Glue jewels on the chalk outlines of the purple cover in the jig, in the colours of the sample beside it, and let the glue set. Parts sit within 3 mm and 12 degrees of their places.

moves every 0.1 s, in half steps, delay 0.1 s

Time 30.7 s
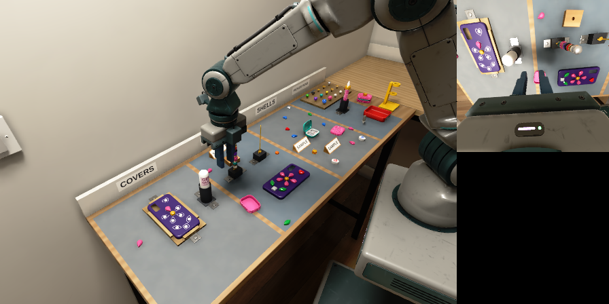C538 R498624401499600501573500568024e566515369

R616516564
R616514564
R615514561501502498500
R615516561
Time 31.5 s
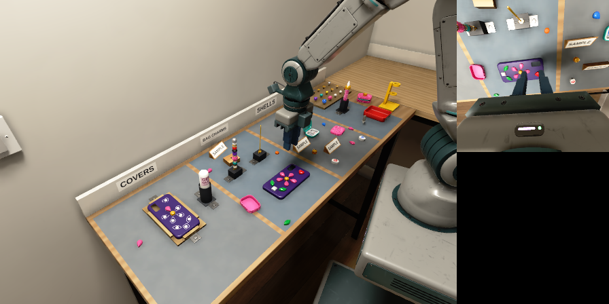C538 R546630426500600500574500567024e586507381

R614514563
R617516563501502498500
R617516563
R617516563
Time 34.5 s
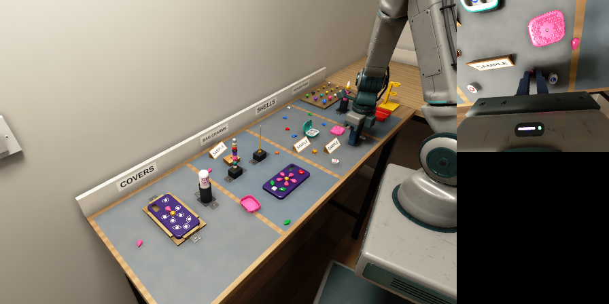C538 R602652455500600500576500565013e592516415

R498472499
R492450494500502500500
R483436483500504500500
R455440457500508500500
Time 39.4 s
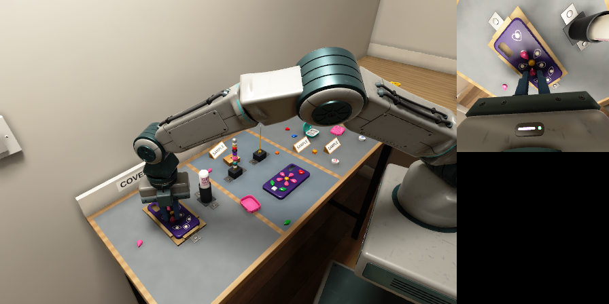C538 R457643373500600500599500512017e535548353

R513402529500518500500
R525396552500522500511
R538414583500524500500
R545444602500526500500
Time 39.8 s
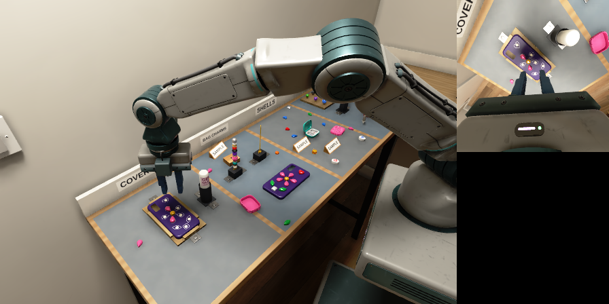C538 R461623382500600500600500498028e541538356

R551474614500526500500e520470535
R554494620501524498500
R557506622501524498500
R559508621500526500500
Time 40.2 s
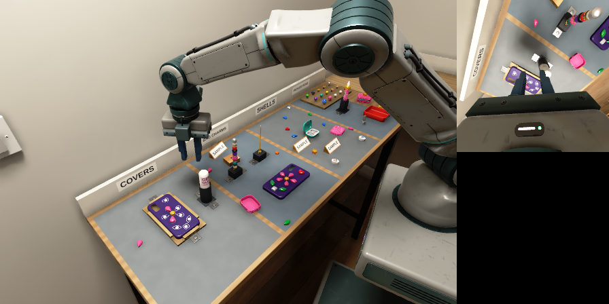C538 R473621406500600500598500480028e545533365

R564508617500526500500
R568508613500524500500
R573510609500524500500
R577510608500524500500
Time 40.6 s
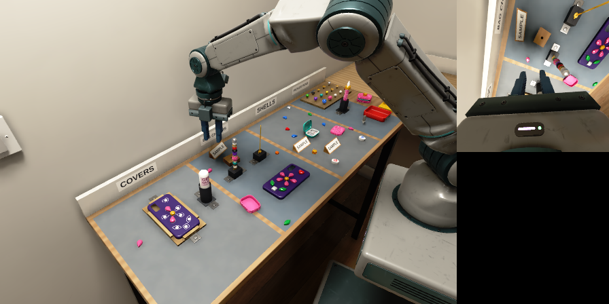C538 R487622430500600500593500463028e547530375

R584508603501524498500e511492540
R588508598501526498500e511494537
R596510592500526500500e517492540
R600510590500526500500
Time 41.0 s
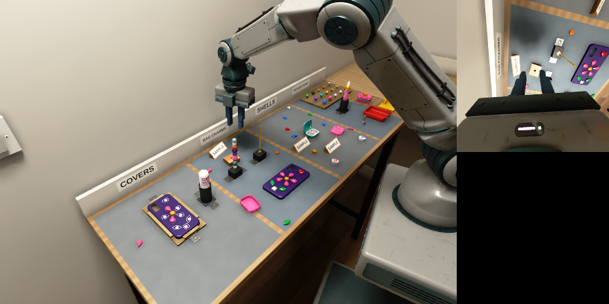C538 R505624450500600500585500447028e550529383

R603508585500524500500
R606508579501524498500
R608508576501524498500
R608512576500524500500
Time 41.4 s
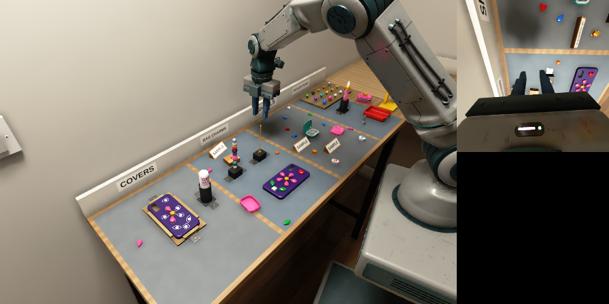C538 R527626466500600500574500433028e555527393

R604524575500526500500
R598542570500526500500
R573564553501524498500
R549576532500524500500e482538544
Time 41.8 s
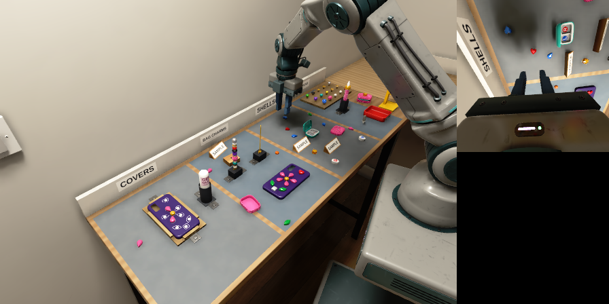C538 R546634480500600500561500421028e557530405

R523570516500520500500
R509552508500514500500
R502528501500508500500
hold
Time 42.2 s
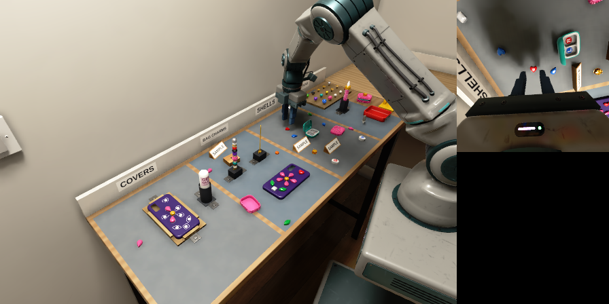C538 R549645482500600499552499414028e553536410

hold
hold
R504512501500502500500
R507524501500504500500
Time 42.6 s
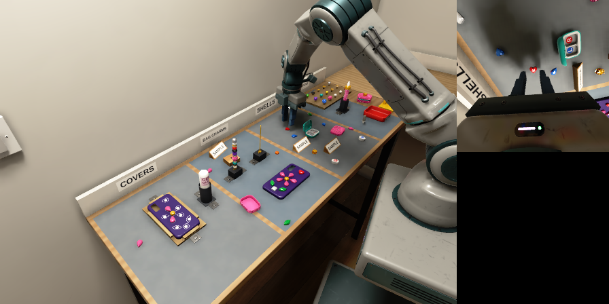C538 R549646482500600500551500414028e553536410

R506530499
R502526501
R500520500
R500512500
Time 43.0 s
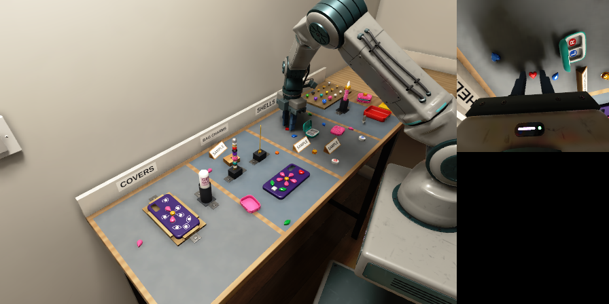C538 R550652482500600499550499413028e552539412

hold
R500502500
R500500500502502501487
hold
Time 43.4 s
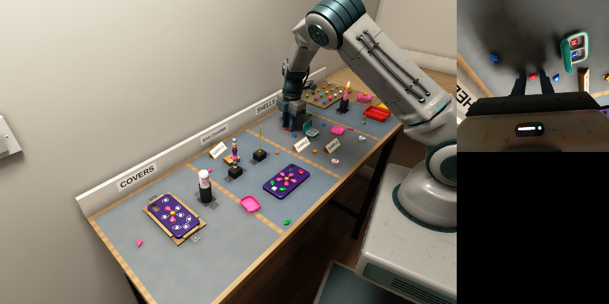C538 R550652482500600500550500413017e552539412

R500498500501500498500
hold
hold
hold
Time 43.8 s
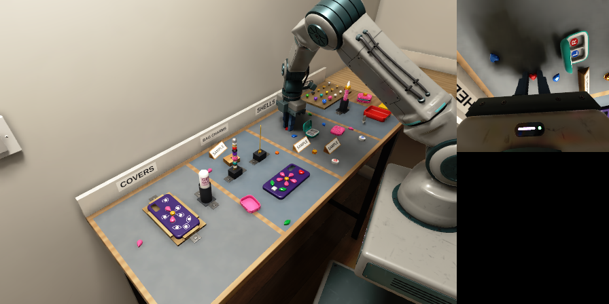C538 R550652482501600500550500413017e552539412

R500488500
R498472499499498502500
R493450496500492500500
R480436489500482500500
R446442474500470500500
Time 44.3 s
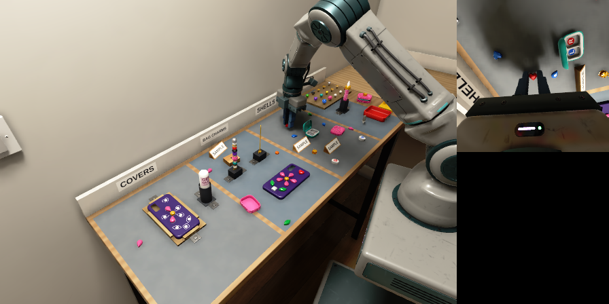C538 R549645482500600500553500415017e554535408

R415458456500462500500
R391480447500458500500
R386494443500458500500
R386500443500458500500
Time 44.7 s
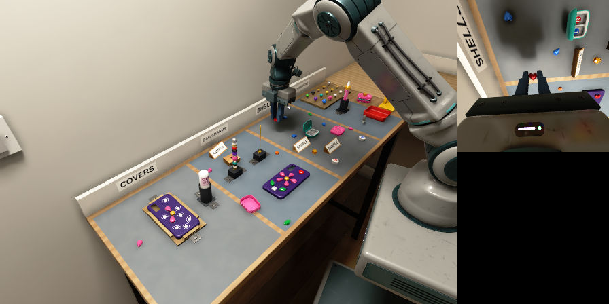C538 R531638473500600500574500432017e551533400

R388500441500458500500e467518465
R387500438500458500500
R391502434500458500500
R395500429500458500500
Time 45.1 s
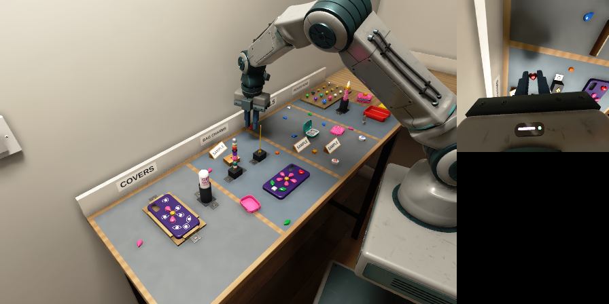C538 R508638461500600500590500457017e545536393

R399500424499458502500
R401500419499458502500
R408500414500458500500
R413500408500456500500
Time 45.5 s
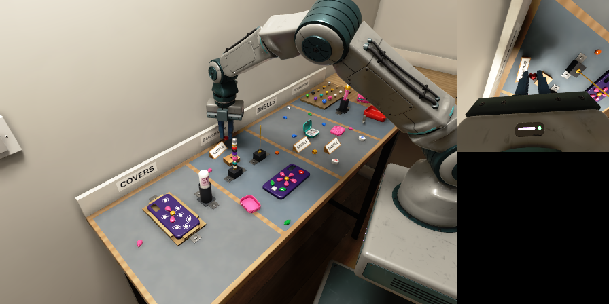C538 R487638445500600500599500486017e540540386

R417500403499458502500
R424500401499458502500
R427500396500458500500e480522455
R432498394502458501500e481522453
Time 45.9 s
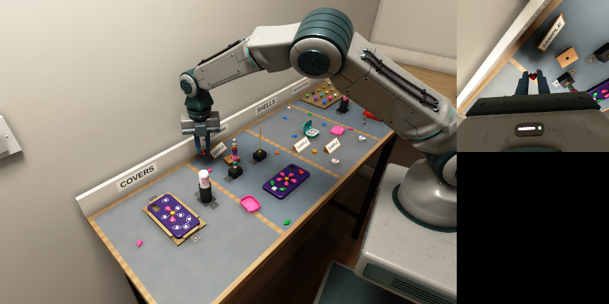C538 R470638425500600500599500517017e536544379

R431500392500458500500e480528458
R433500393499458502500
R436504395500458500500
R447516410500458500500
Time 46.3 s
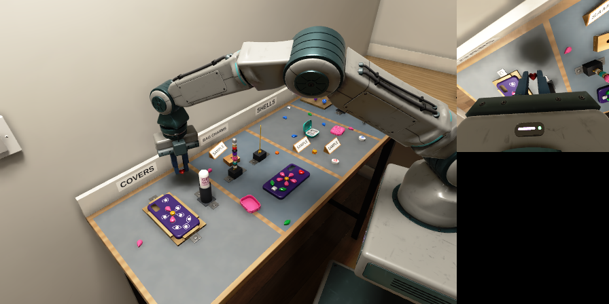C538 R456638403500600500589500545017e532550370

R459528433500458500500
R476536462499466502500
R490532484499476502500
R497520497500488500500
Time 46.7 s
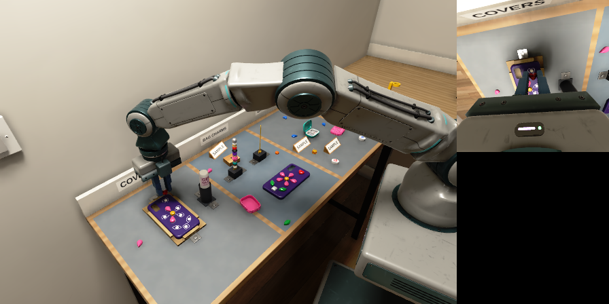C538 R448644391500600500574500567017e529557368

hold
hold
hold
hold
hold
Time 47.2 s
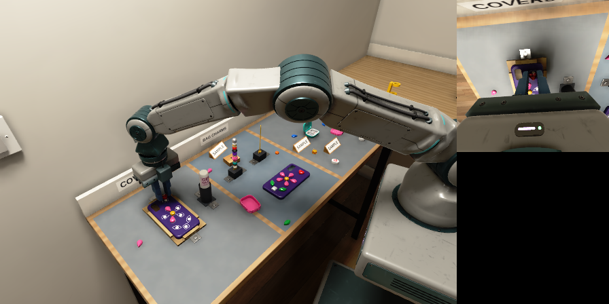C538 R448645391500600500572500570017e528557369

R502508501
R502516501500498500500
R500520500
R500516500
hold
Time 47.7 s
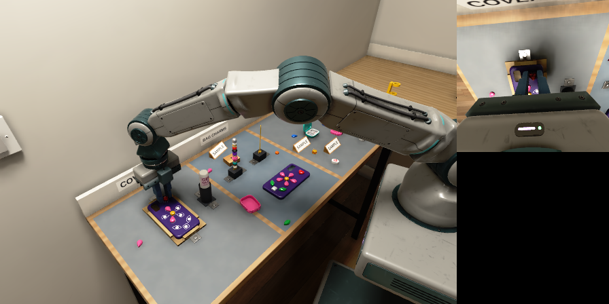C538 R448648391500600500571500570017e528559369

R502502501500500500505
hold
hold
hold
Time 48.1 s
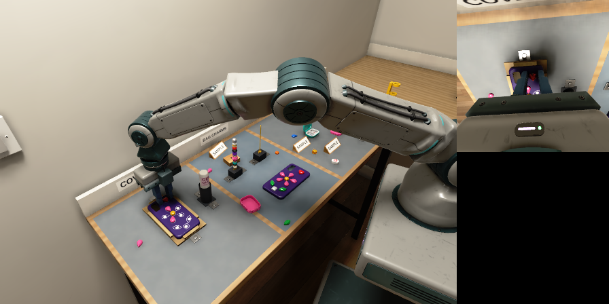C538 R448649391500600500571500570022e528559369

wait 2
R500484500
R502468504
R514450517499502502500
R532446537500504500500
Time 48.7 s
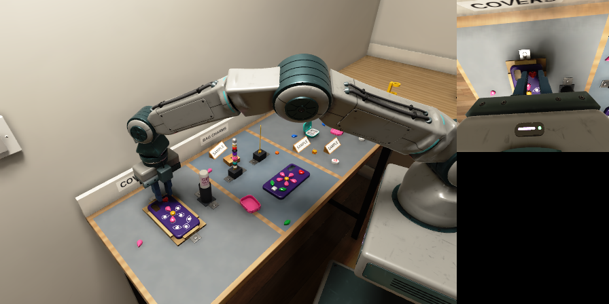C538 R449644392500600500571500570022e529555369

R556458567500506500500
R578480590500506500500
R590496605500506500500e539442535
R591498606500506500500e536452535
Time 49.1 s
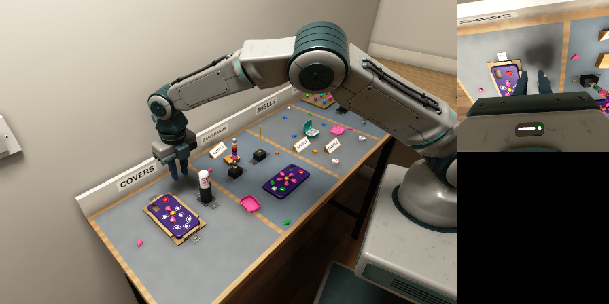C538 R464638409500600500574500567022e537543375

R591500603500506500500
R591500603501508498500
R593500605501508498500
R592500602501506498500
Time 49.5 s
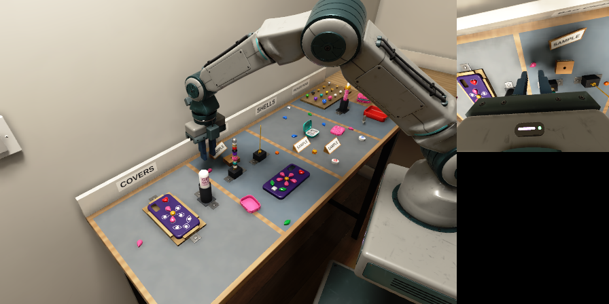C538 R483638430500600500577500563022e544535384

R595498602500506500500
R598498599500508500500
R599500597500508500500
R600500595500506500500
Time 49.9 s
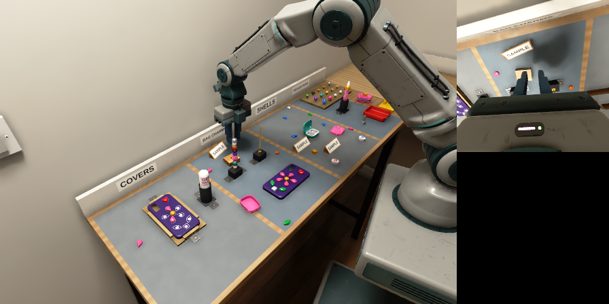C538 R500638448500600500580500560022e550531392

R601500594501506498500
R604500591501508498500
R604500588500508500500e532496547
R608500586500506500500
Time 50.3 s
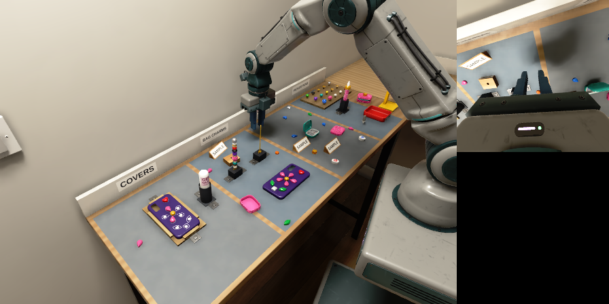C538 R524638469500600500583500555022e559528405

R611500586500506500500
R609498585500508500500
R610500583500508500500
R612500582501506498500
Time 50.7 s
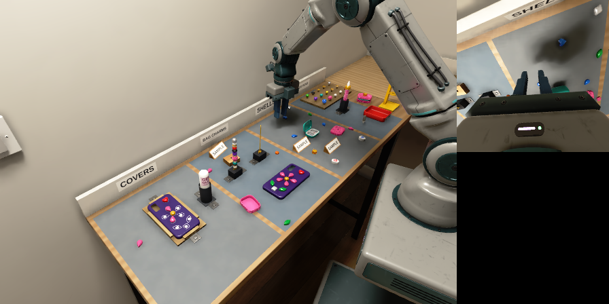C538 R547638486499600500586501551022e567529416

R612500582501506498500
R609500579500506500500
R598510570500508500500
R583520560500508500500
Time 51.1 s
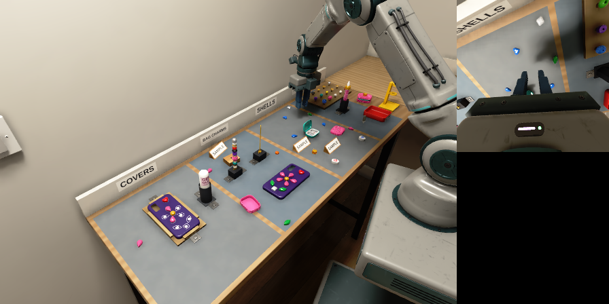C538 R569639502499600500588501547022e576532428

R552532538
R526538519501504498500e498526524
R508526506e491516511
Re495506503
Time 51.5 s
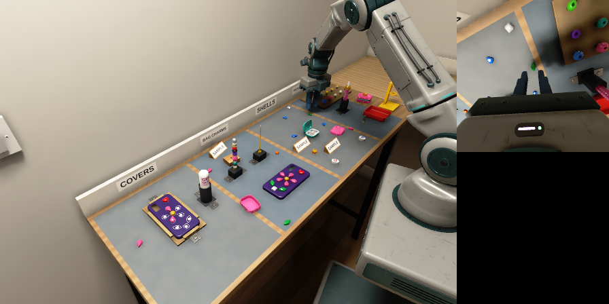C538 R576645507500600500590500544022e577537434

hold
R501500498
R498502499
R503514497
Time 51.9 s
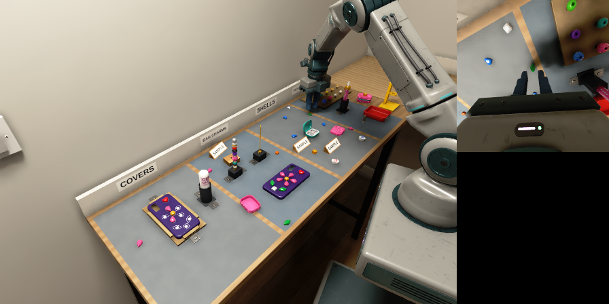C538 R577645507500600500590500544022e577537434

R504528495
R503532497
R498526499
R500518500
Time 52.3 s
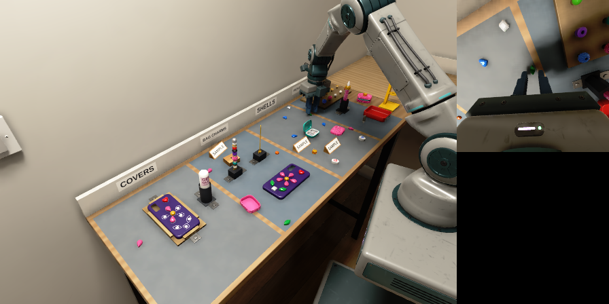C538 R577651506500600500590500544022e577539435

R501512498
hold
R500502500
hold
R500500500500500500487
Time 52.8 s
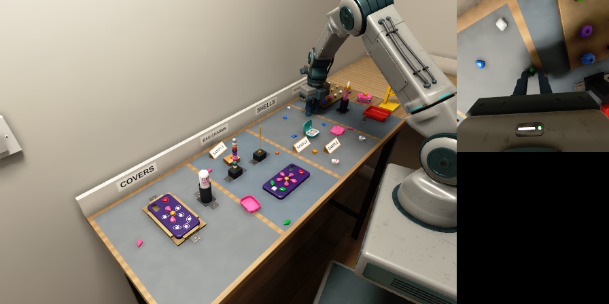C538 R577652506500600500590500544022e577540436

hold
hold
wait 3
R500486500
R498470499
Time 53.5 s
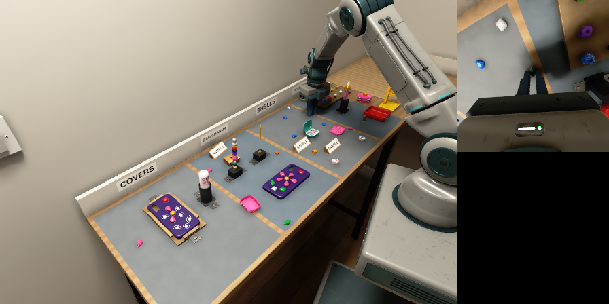C538 R577652506500600500590500544011e577539436

R498448490500496500500
R492436475500490500500
R478442438500486500500
R464462403500482500500
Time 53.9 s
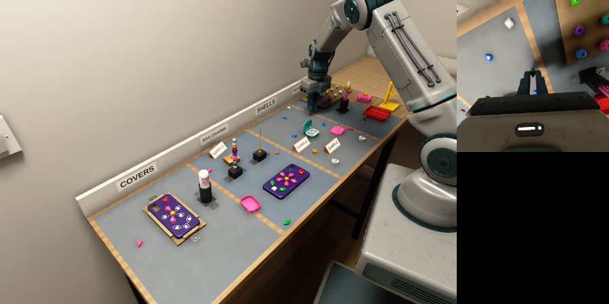C538 R576641503500600501588500548011e578531428

R456482381500480500500
R455494375500480500500
R457500373498480499500e497456422
R457500373498480499500e498462423
